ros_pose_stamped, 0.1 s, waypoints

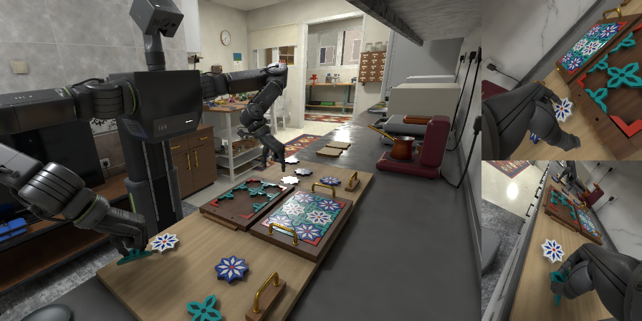R 393 -356 948, 0 -1 -100, 46 89 -1, 8, tips 13 24 105, 13 53 106, 5 37 59, -8 34 52, -18 33 47. L 430 161 972, 2 1 -100, -100 0 -2, 43, tips 12 -1 105, 13 -77 106, 5 -37 62, -8 -34 55, -18 -33 50. Base. Camera 844 -537 1294, -59 73 -34, 79 61 -5
right_pose: {position: {x: 0.3929, y: -0.3555, z: 0.9484}, orientation: {x: -0.237, y: -0.971, z: 0.004, w: 0.001}}
right_gripper: {position: 0.0084}
right_thumb: {thumb_x: 0.0126, thumb_y: 0.0238, thumb_z: 0.1046}
right_index: {index_x: 0.0127, index_y: 0.0529, index_z: 0.1058}
right_middle: {middle_x: 0.0052, middle_y: 0.0366, middle_z: 0.0587}
right_ring: {ring_x: -0.0083, ring_y: 0.0341, ring_z: 0.0521}
right_little: {little_x: -0.0181, little_y: 0.0330, little_z: 0.0473}
left_pose: {position: {x: 0.4297, y: 0.1615, z: 0.9718}, orientation: {x: -0.708, y: 0.706, z: -0.002, w: 0.009}}
left_gripper: {position: 0.0434}
left_thumb: {thumb_x: 0.0124, thumb_y: -0.0008, thumb_z: 0.1046}
left_index: {index_x: 0.0127, index_y: -0.0771, index_z: 0.1058}
left_middle: {middle_x: 0.0053, middle_y: -0.0366, middle_z: 0.0623}
left_ring: {ring_x: -0.0081, ring_y: -0.0343, ring_z: 0.0548}
left_little: {little_x: -0.0184, little_y: -0.0327, little_z: 0.0496}
base: {forward: 0.0000, left: 0.0000, turn_left: 0.000}

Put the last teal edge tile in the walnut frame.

right_pose: {position: {x: 0.3995, y: -0.2953, z: 0.9611}, orientation: {x: -0.352, y: -0.936, z: 0.006, w: 0.001}}
right_gripper: {position: 0.0000}
right_thumb: {thumb_x: 0.0129, thumb_y: 0.0272, thumb_z: 0.1042}
right_index: {index_x: 0.0131, index_y: 0.0491, index_z: 0.1048}
right_middle: {middle_x: 0.0051, middle_y: 0.0365, middle_z: 0.0585}
right_ring: {ring_x: -0.0084, ring_y: 0.0342, ring_z: 0.0533}
right_little: {little_x: -0.0179, little_y: 0.0330, little_z: 0.0487}
left_pose: {position: {x: 0.4214, y: 0.2216, z: 0.9701}, orientation: {x: -0.710, y: 0.704, z: -0.001, w: 0.007}}
left_gripper: {position: 0.0429}
left_thumb: {thumb_x: 0.0128, thumb_y: -0.0010, thumb_z: 0.1045}
left_index: {index_x: 0.0127, index_y: -0.0773, index_z: 0.1057}
left_middle: {middle_x: 0.0053, middle_y: -0.0363, middle_z: 0.0616}
left_ring: {ring_x: -0.0081, ring_y: -0.0343, ring_z: 0.0549}
left_little: {little_x: -0.0182, little_y: -0.0335, little_z: 0.0481}
base: {forward: -0.0003, left: 0.0003, turn_left: 0.000}
